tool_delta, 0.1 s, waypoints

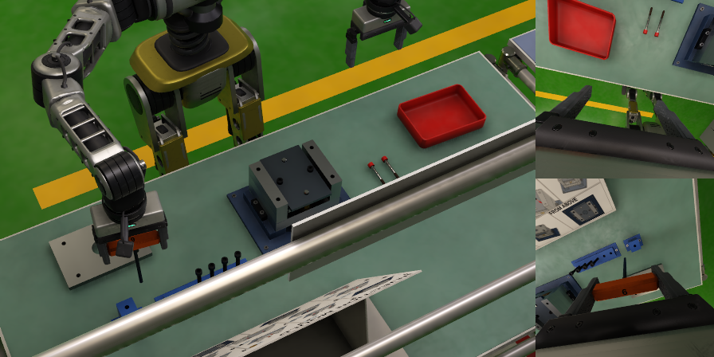R -206 1221 770, 0 100 1, -95 0 -31, 89. L 250 1243 1282, 0 100 0, -88 0 -47, 110. Base. Camera 2374, 2 80 60, 100 -2 0

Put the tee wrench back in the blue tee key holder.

R513526525499500480490 L500500500500500500500 B500500500
